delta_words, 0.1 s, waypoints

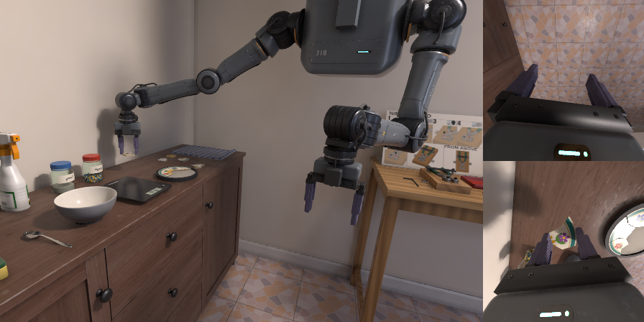R -464 278 1092, 0 100 0, 97 0 24, 47. L 223 265 563, 0 100 0, 86 0 -51, 94. Base. Camera 1171, 1 26 96, 100 -5 0

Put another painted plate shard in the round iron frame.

R right 81 down 21 near 25 cw 34 close 11 L right 1 away 1 B500500500
